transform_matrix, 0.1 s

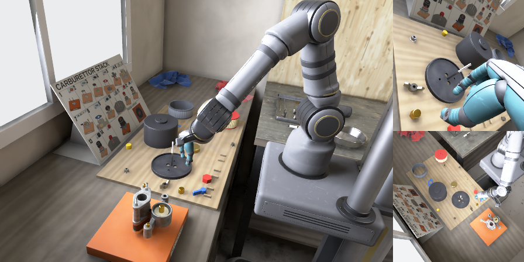R 392 139 960, 0 0 -100, 65 -76 0, 14, tips 13 21 105, 13 59 105, 5 37 62. Base. Camera 209 779 1430, 21 -84 -49, -95 -29 9
matrix: 0.758 0.652 0.002 0.392 0.652 -0.758 0.000 0.139 0.001 0.001 -1.000 0.960; gripper: 0.014; thumb: 0.013 0.021 0.105; index: 0.013 0.059 0.105; middle: 0.005 0.037 0.062
base: 0.000 0.000 0.000

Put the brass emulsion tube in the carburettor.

matrix: 0.760 0.650 0.000 0.391 0.650 -0.760 -0.006 0.062 -0.004 0.005 -1.000 0.949; gripper: 0.010; thumb: 0.013 0.023 0.105; index: 0.013 0.055 0.105; middle: 0.005 0.037 0.063
